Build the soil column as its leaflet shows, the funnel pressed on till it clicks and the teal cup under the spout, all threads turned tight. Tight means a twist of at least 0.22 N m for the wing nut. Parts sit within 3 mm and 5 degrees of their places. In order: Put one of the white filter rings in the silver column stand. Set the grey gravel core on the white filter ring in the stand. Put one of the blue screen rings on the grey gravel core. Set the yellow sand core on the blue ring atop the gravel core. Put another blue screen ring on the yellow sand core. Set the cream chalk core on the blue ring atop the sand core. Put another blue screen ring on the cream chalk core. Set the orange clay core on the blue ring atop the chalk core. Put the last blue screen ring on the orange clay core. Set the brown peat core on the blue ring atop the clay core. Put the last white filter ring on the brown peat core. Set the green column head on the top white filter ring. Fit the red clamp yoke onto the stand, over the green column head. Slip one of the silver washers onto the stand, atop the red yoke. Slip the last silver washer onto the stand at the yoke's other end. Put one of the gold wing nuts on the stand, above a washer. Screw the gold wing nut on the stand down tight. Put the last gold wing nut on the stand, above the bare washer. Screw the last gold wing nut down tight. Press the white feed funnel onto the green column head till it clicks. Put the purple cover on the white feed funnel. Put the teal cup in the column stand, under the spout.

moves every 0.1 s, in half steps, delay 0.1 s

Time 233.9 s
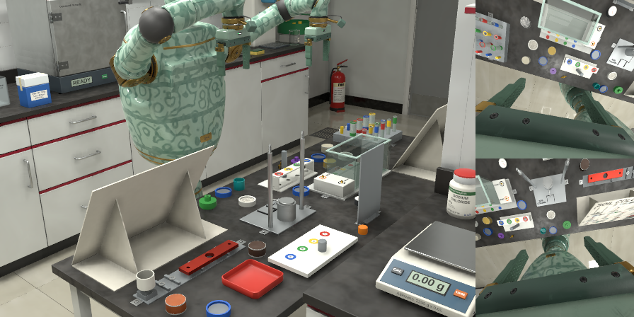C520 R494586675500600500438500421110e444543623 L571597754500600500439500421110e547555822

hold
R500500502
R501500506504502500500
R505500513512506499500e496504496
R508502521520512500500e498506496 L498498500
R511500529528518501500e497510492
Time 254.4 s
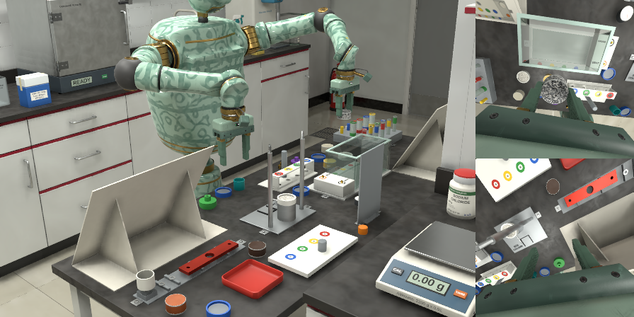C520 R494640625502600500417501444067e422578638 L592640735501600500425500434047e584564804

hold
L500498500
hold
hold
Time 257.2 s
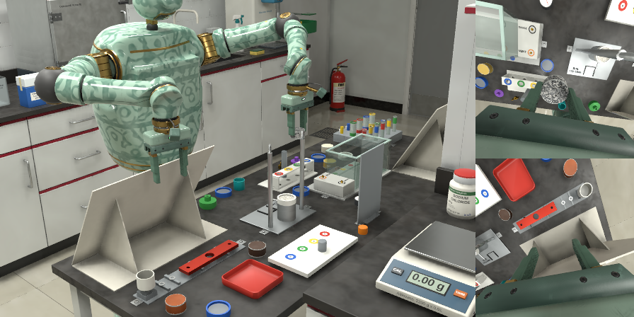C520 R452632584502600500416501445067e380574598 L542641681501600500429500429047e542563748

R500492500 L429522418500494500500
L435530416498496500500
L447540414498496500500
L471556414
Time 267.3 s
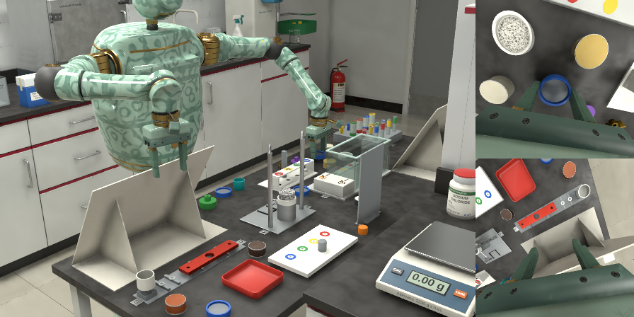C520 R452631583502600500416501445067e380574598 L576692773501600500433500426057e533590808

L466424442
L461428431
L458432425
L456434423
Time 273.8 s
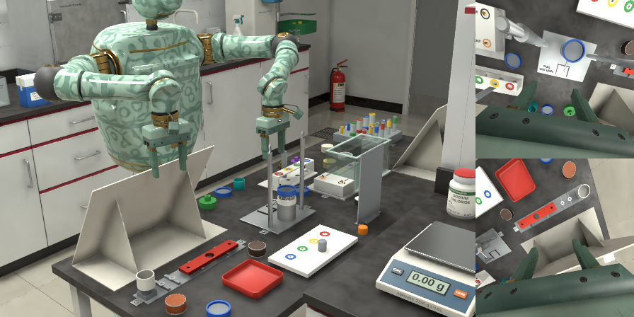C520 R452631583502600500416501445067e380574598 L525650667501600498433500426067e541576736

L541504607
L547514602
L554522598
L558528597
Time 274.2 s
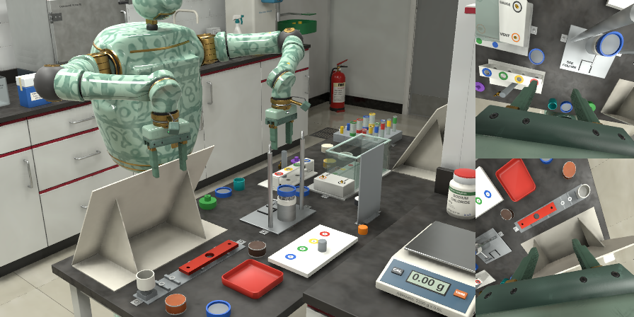C520 R452631583502600500416501445067e380574598 L535652688501600499433499426067e546577758

L560532593
L561534589
L561534587
L563536587
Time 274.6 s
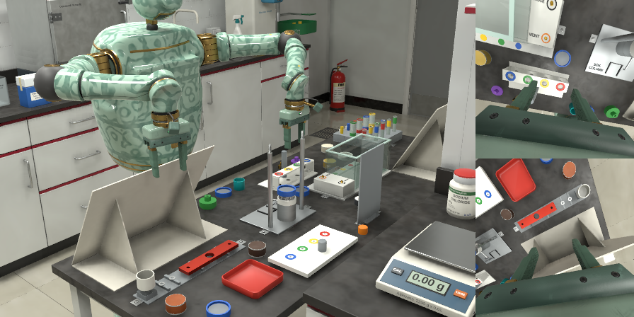C520 R452631583502600500416501445067e380574598 L546658705500600499433500426067e546581773

L565538586
L563538585
L563538583
L563538583
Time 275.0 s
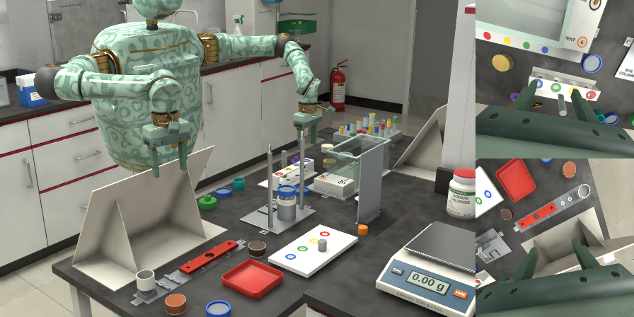C520 R452630583502600500416501445067e380574598 L562668726500600499433500426067e542586791

L565540584
L565540582e489506525
L564540579
L560536573
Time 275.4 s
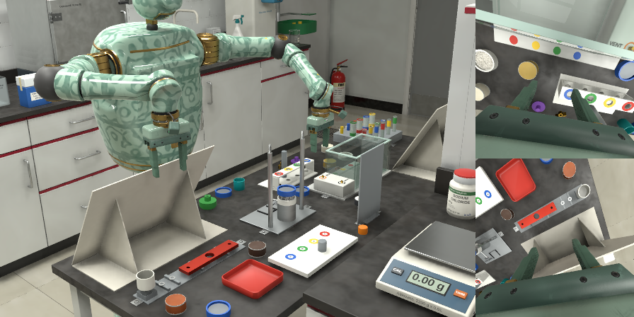C520 R452630583502600500416501445067e380574598 L574675742500600500433500426067e540588796

L546530559
L534520542
L518510520
L506502505
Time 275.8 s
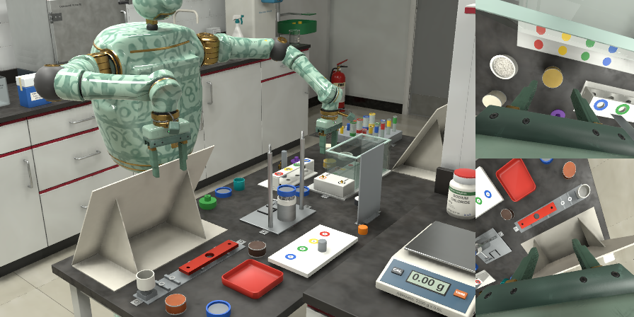C520 R452630583502600500416501445067e380574598 L584681753500600500433500426067e539590798

hold
hold
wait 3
L498500500
hold
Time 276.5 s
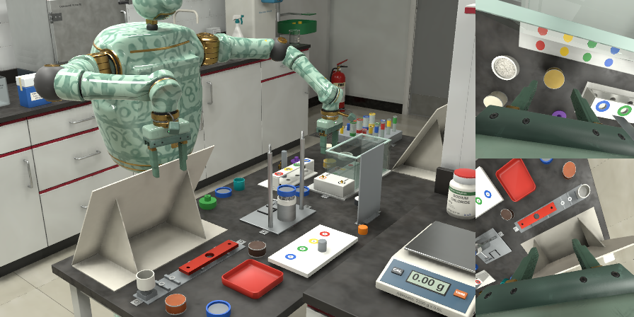C520 R452631583502600500416501445067e380574598 L584682753501600500433500426067e539590798

hold
hold
L502518500498500500500
L504536500
L504548500
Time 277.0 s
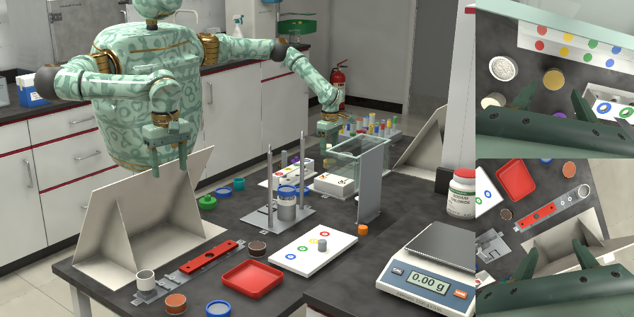C520 R452630583502600500416501445067e380574598 L584684753501600499433500426067e539591797

L504550500
L502542500
L500530500
hold
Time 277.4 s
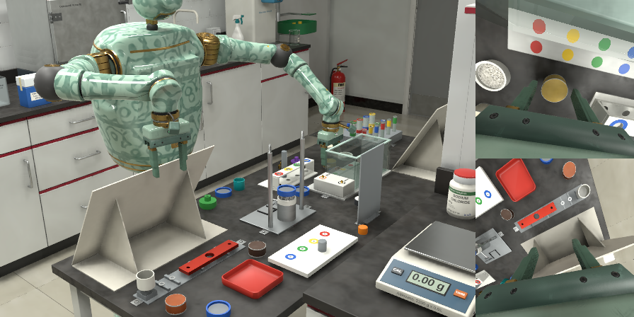C520 R452631583502600500416501445067e380574598 L585695753501600499433500426067e540597792

L500504500
hold
L498500500500500500467
L498498502
hold
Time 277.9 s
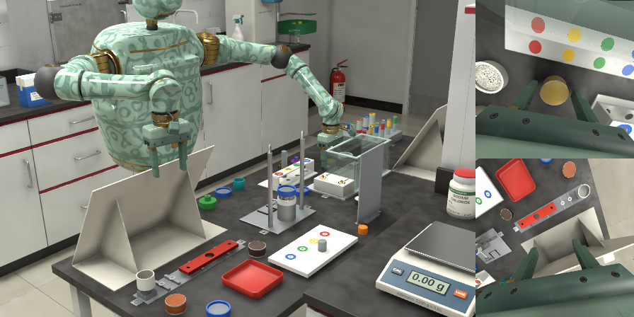C520 R452631583502600500416501445067e380574598 L584695753501600499433500426048e540597792

hold
hold
hold
L500476500
L496450496
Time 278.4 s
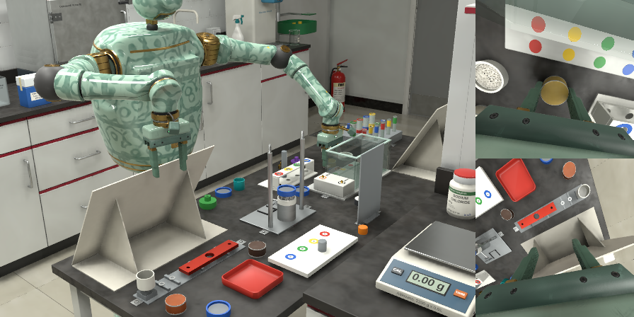C520 R452631583502600500416501445067e380574598 L584694753501600499433500426047e540596793

L486426482
L473416467e496462522
L461420449e499464512
L449432436
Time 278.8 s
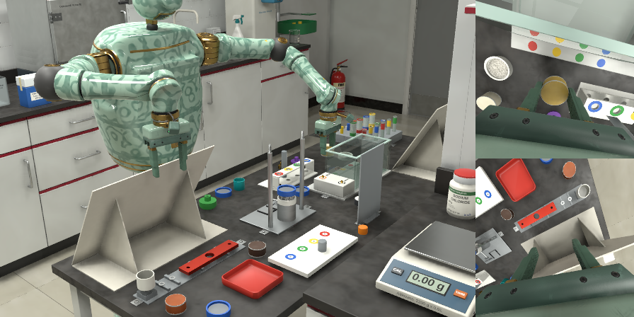C520 R452630583502600500416501445067e380574598 L581679748501600499433500426047e539590797

L440444427
L436454423
L435464418
L433468416
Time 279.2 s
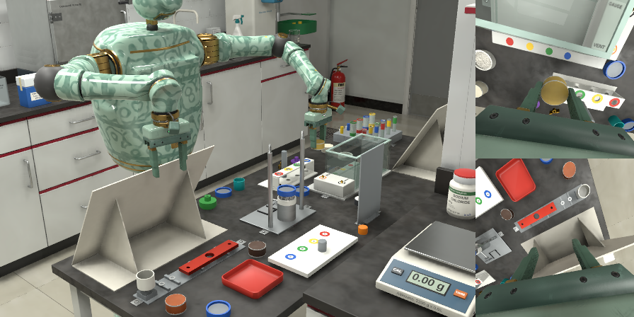C520 R452630583502600500416501445067e380574598 L568668732501600499433500426047e540586795

L433474416
L433476416e519484436
L431480416
L431480418500500500500
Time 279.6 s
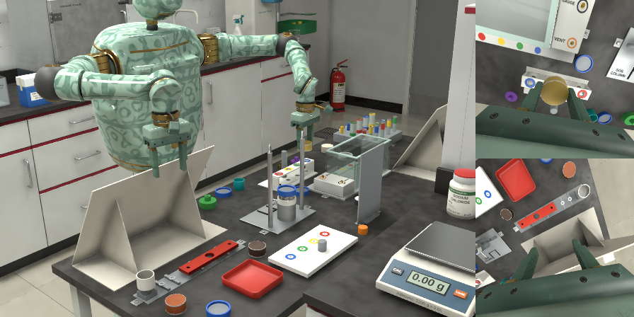C520 R452630583502600500416501445067e380574598 L554663714501600499433500426047e544584784

L431482418
L433484416
L433486414
L435486414
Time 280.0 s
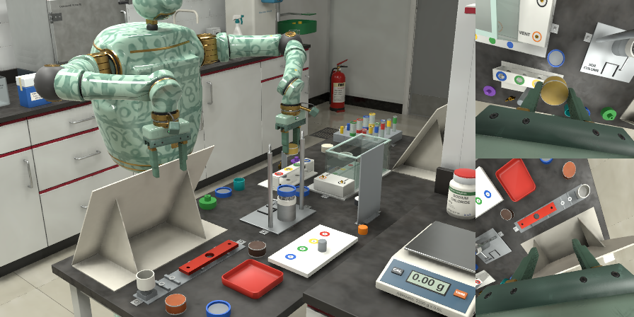C520 R452631583502600500416501445067e380574598 L538659694501600500433500426047e546581762

L439488413
L444490409
L452494402
L463498399
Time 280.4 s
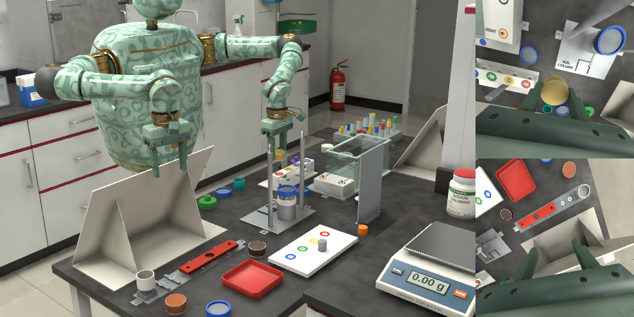C520 R452630583502600500416501445067e380574598 L526658674501600500433500426047e543580741

L479502397
L499508395
L523516402
L540520414
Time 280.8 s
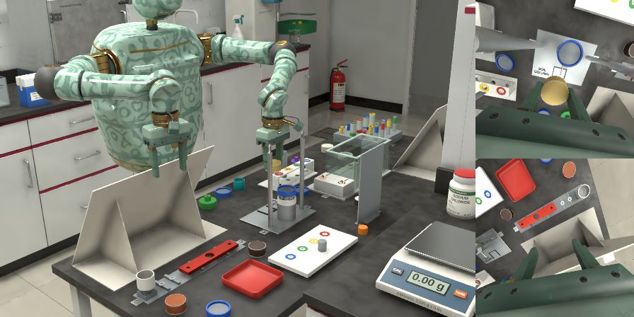C520 R452631583502600500416501445067e380574598 L525660652500600500433500426047e533585721

L543518438
L538514462
L524506485
L510502497
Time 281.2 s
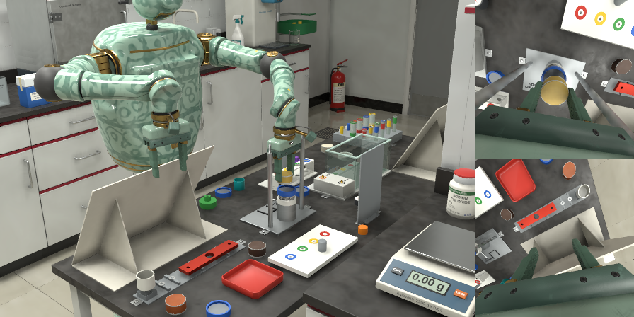C520 R452631583502600500416501445067e380574598 L531663642500600499433500426047e527590713

hold
hold
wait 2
L502498502
hold
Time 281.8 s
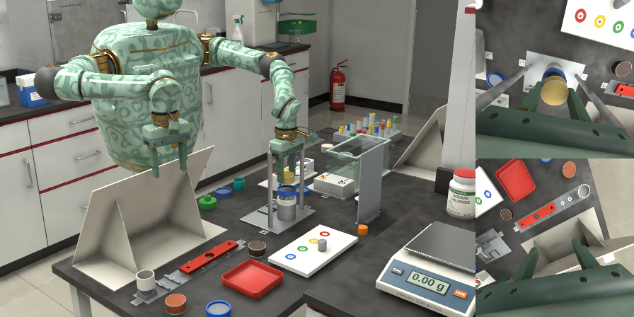C520 R452631583502600500416501445067e380574598 L532663642501600499433500426047e527590713

hold
L500498502
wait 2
L500512502
L500524502
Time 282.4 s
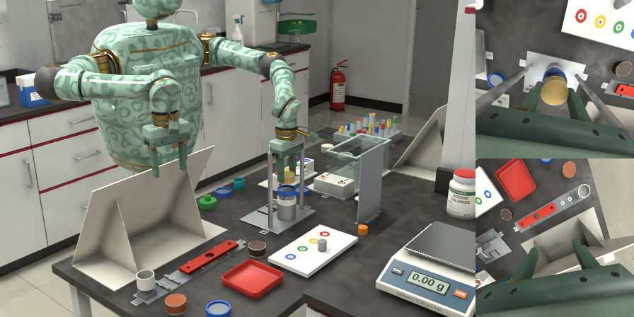C520 R452631583502600500416501445067e380574598 L532664643501600499433500426047e527591713

L500526500
L500520500
L498518500
L498514502
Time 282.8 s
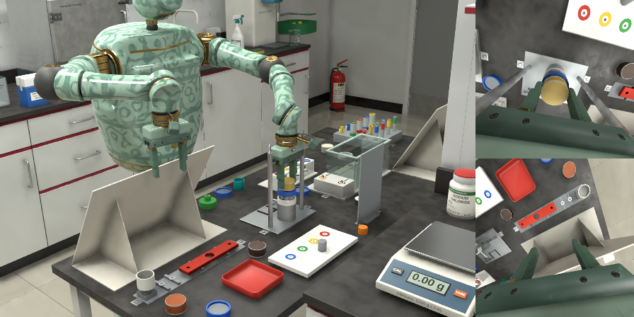C520 R452631583502600500416501445067e380574598 L532669643501600499433500426047e526594713

hold
hold
L500500500
hold
hold
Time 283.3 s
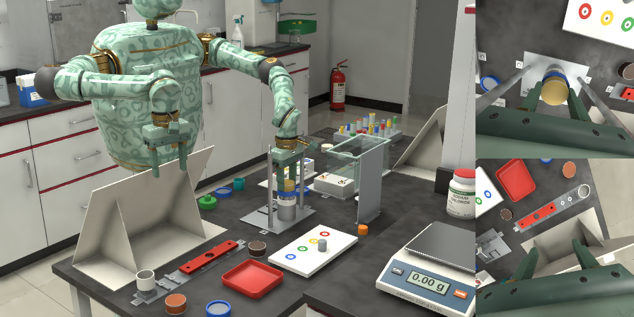C520 R452631583502600500416501445067e380574598 L532670643501600499433500426047e525595712

L500500502502500500514
hold
hold
hold
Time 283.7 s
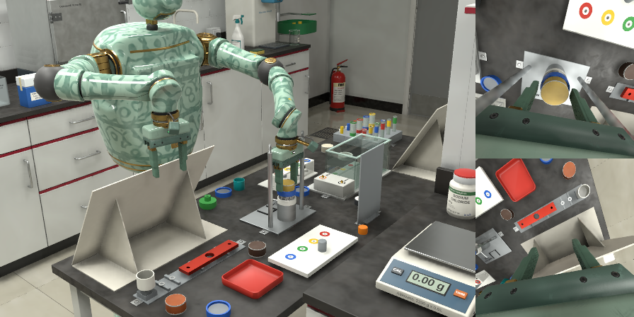C520 R452631583502600500416501445067e380574598 L532670643501600500433500426061e525595712

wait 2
L498476500500502500500
L496454504500504500500
L484444516498516500500e526456521
L468448533500528500503
